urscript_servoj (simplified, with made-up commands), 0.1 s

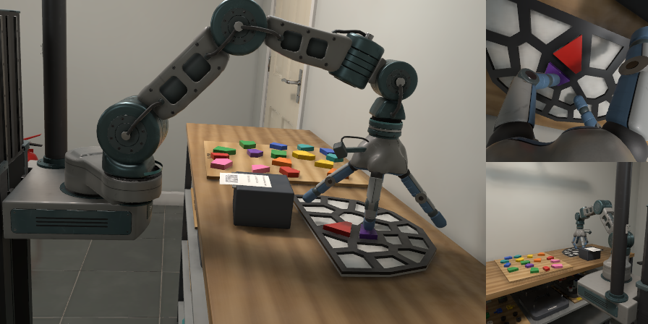R joints 61 -51 34 76 1 69 -72, 593 -222 38, 0 0 -100, 46 89 0, 44, tips 0 -31 157, 124 0 138, 0 32 158, -124 0 139. Torso joints 518. Base. Camera 187 -1038 359, 17 95 -26, 98 -15 9
servoj([1.0585, -0.8939, 0.5979, 1.3322, 0.0116, 1.2092, -1.2630])
rq_move(185)
set_thumb([0.000, -0.031, 0.157])
set_index([0.124, 0.000, 0.138])
set_middle([0.000, 0.032, 0.158])
set_ring([-0.124, 0.000, 0.139])
set_torso([0.518])
set_base([0.000, 0.000, 0.0000])

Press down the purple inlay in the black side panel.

servoj([1.0575, -0.8912, 0.5860, 1.3347, -0.0053, 1.2189, -1.2487])
rq_move(188)
set_thumb([0.000, -0.032, 0.157])
set_middle([0.000, 0.029, 0.157])
set_ring([-0.124, 0.000, 0.138])
set_base([0.000, 0.000, 0.0001])
